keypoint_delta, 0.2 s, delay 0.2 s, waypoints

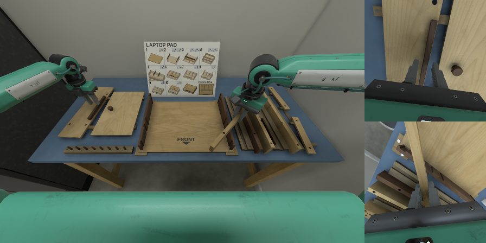R 240 396 337, 2 100 0, -73 2 68, 15. L -479 454 489, 0 100 0, 100 0 -6, 29. Base. Head 0 52. Camera 504, 0 79 62, 100 0 0

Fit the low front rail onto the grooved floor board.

R415503467484501506516501493 L500500500501500500501500500 B500500500
